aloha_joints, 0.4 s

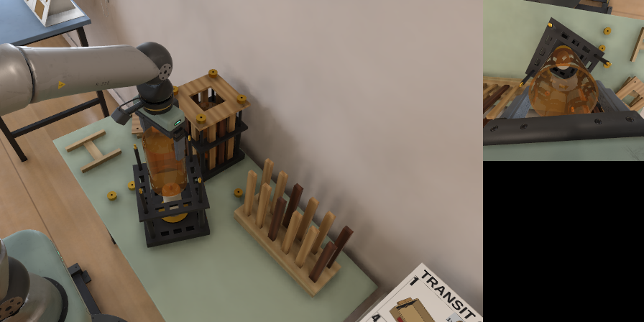R joints -11 7 2 108 0 66 0, 455 97 330, 0 0 -100, -23 97 0, 95. Torso joints 484. Base. Camera 214 -436 985, 42 46 -78, 78 -62 6
[-0.196, 0.119, 0.036, 1.877, -0.004, 1.147, 0.006, 0.86, 0.484, 0.000, 0.000, 0.000]

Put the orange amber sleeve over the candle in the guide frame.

[-0.195, 0.155, 0.036, 1.937, -0.006, 1.050, 0.006, 0.82, 0.484, 0.000, 0.000, 0.000]
